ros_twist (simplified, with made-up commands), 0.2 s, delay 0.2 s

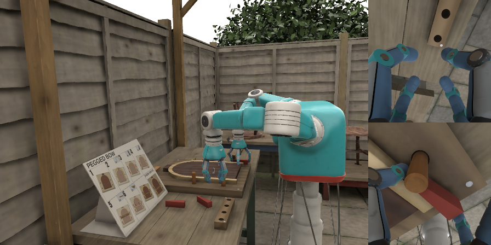R 347 -252 63, -1 -2 -100, -100 -7 2, 79, tips 0 -39 122, 95 0 108, 0 53 123, -95 0 109. L 351 402 184, 0 0 -100, -49 -87 0, 42, tips 0 28 123, 27 0 123, 0 -28 123, -28 0 123. Base. Camera 124 1426 557, 31 -94 -15, -95 -31 -4

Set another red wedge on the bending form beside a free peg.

right_twist: {linear: {x: -0.001, y: -0.003, z: -0.004}, angular: {x: 0.00, y: 0.00, z: 0.00}}
right_gripper: {position: 0.065}
right_thumb: {thumb_x: 0.000, thumb_y: 0.000, thumb_z: 0.000}
right_index: {index_x: 0.000, index_y: 0.000, index_z: 0.000}
right_middle: {middle_x: 0.000, middle_y: 0.000, middle_z: 0.000}
right_ring: {ring_x: 0.000, ring_y: 0.000, ring_z: 0.000}
left_twist: {linear: {x: 0.000, y: 0.000, z: 0.000}, angular: {x: 0.00, y: 0.00, z: 0.00}}
left_gripper: {position: 0.042}
left_thumb: {thumb_x: 0.000, thumb_y: 0.000, thumb_z: 0.000}
left_index: {index_x: 0.000, index_y: 0.000, index_z: 0.000}
left_middle: {middle_x: 0.000, middle_y: 0.000, middle_z: 0.000}
left_ring: {ring_x: 0.000, ring_y: 0.000, ring_z: 0.000}
cmd_vel: {linear: {x: 0.000, y: 0.000}, angular: {z: 0.00}}
